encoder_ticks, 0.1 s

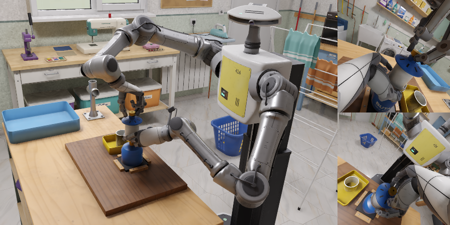R joints 109 29 -113 63 -32 101 31, 572 -27 265, 0 3 -100, -99 -16 0, 34, tips 14 26 134, 26 76 135, 7 75 135, -11 43 71. L joints 34 39 -39 125 -161 57 -70, 564 -18 161, 25 -85 -47, -96 -28 0, 43, tips 12 -11 134, 16 -92 135, 7 -48 68, -11 -46 60. Torso joints 790. Base. Camera 919 1141 818, -36 -84 -41, -92 38 4
3285,2379,760,2766,1688,3193,2401,34,14,26,134,26,76,135,7,75,135,-11,43,71,2431,2490,1609,3472,216,2701,1255,43,12,-11,134,16,-92,135,7,-48,68,-11,-46,60,790,0,0,2048

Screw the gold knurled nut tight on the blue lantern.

3321,2329,764,2763,1547,3263,2146,33,15,25,134,25,76,135,7,75,135,-11,43,71,2431,2489,1609,3472,217,2702,1256,28,15,-25,133,17,-77,134,7,-48,67,-11,-46,61,789,0,0,2048
